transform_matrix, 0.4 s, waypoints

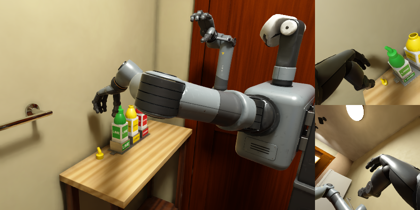R 370 18 572, -18 93 -32, 6 33 94, 68, tips 17 4 124, 27 89 125, 6 89 125, -16 89 121. L 610 304 228, 11 2 -99, -98 -14 -12, 43, tips 17 -17 124, 26 -77 125, 6 -77 125, -15 -77 121. Base. Camera -114 829 521, 63 -73 -28, -75 -66 4
right matrix: -0.981 0.064 -0.185 0.370 -0.153 0.333 0.930 0.018 0.121 0.941 -0.317 0.572; gripper: 0.068; thumb: 0.017 0.004 0.124; index: 0.027 0.089 0.125; middle: 0.006 0.089 0.125; ring: -0.016 0.089 0.121
left matrix: 0.144 -0.983 0.113 0.610 -0.990 -0.142 0.023 0.304 -0.007 -0.115 -0.993 0.228; gripper: 0.043; thumb: 0.017 -0.017 0.124; index: 0.026 -0.077 0.125; middle: 0.006 -0.077 0.125; ring: -0.015 -0.077 0.121
base: 0.000 0.000 0.000

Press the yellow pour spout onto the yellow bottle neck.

right matrix: -0.983 0.068 -0.170 0.370 -0.138 0.331 0.934 0.018 0.119 0.941 -0.316 0.572; gripper: 0.069; index: 0.028 0.088 0.125; ring: -0.017 0.089 0.121
left matrix: 0.388 -0.911 0.139 0.646 -0.922 -0.382 0.070 0.323 -0.011 -0.156 -0.988 0.138; gripper: 0.044; index: 0.027 -0.076 0.125
